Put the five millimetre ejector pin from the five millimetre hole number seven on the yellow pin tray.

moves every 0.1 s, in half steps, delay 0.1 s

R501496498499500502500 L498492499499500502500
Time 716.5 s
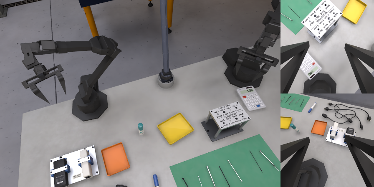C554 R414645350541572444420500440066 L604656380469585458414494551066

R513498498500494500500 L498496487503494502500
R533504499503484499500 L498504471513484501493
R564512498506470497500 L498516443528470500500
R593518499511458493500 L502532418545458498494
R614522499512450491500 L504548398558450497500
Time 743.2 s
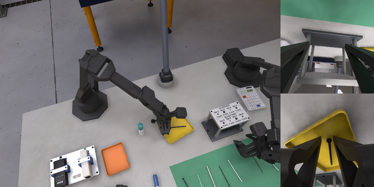C554 R524721350522598495495506600021 L603710332474575561409502458066

R515406497496502491500
R517376494495502488520
R516362496
R511362497496500491524
R508372498
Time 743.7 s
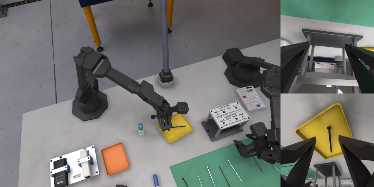C554 R524706350522598495496506600050 L603710332474575561409502458066

R506384497495500493516
R506400497
R505414499
R507430500496500491500
hold
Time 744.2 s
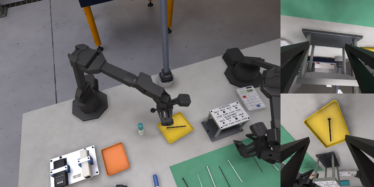C554 R524694349521598494496507600066 L603711332474575561409502458066

hold
hold
hold
hold
hold
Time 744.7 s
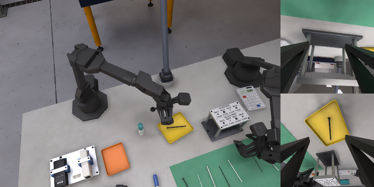C554 R524693349521598494496507600066 L603711332474575561409502458066

hold
hold
hold
hold
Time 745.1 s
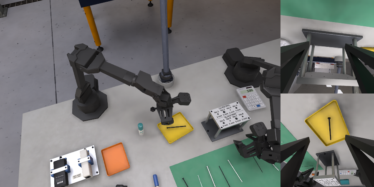C554 R524693349521598494496507600066 L603711332474575561409502458066

hold
hold
hold
hold
hold
hold
hold
hold
hold
hold
hold
hold
hold
hold
hold
hold
hold
hold
hold
R507464500
done
